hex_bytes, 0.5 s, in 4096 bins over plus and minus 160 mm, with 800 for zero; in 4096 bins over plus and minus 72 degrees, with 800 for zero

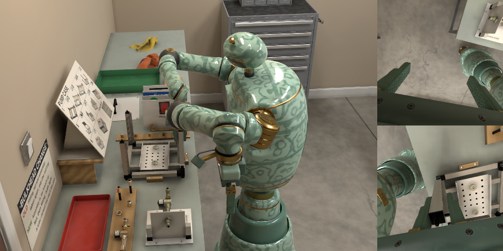R -61 983 1511, -1 100 0, -100 -1 -3, 27. L 85 801 939, 0 100 0, -5 0 100, 110. Base. Camera 1187, -1 52 85, 100 3 0

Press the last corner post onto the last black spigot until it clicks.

80C80E92C8147FA800FFF800800800800800800000800800800
